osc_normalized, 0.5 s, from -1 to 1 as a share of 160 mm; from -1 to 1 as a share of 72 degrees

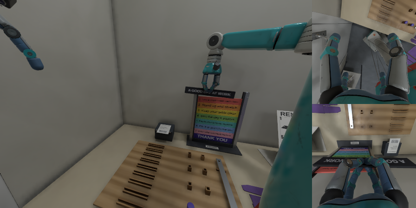R 330 -644 360, 1 4 -100, 95 -31 0, 6, tips 0 -9 123, 9 0 122, 0 11 123, -11 0 123. L 418 6 465, 0 0 -100, 0 -100 0, 126, tips 0 73 123, 73 0 123, 0 -73 123, -73 0 123. Base. Head -46 17. Camera 141 -67 455, 67 -68 -30, -72 -70 0

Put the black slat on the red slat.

[-0.156, -0.526, 0.214, 0.003, -0.009, 0.001, 1.00, 0.000, 0.000, 0.000, 0.004, -0.006, 0.002, 0.000, 0.000, 0.000, 0.000, 0.000, 0.000, 0.000, 0.000, 0.000, 0.000, 0.000, 0.000, -1.00, 0.000, 0.000, 0.000, 0.000, 0.000, 0.000, 0.000, 0.000, 0.000, 0.000, 0.000, 0.000, 0.000, 0.000, 0.000, 0.000, 0.000]
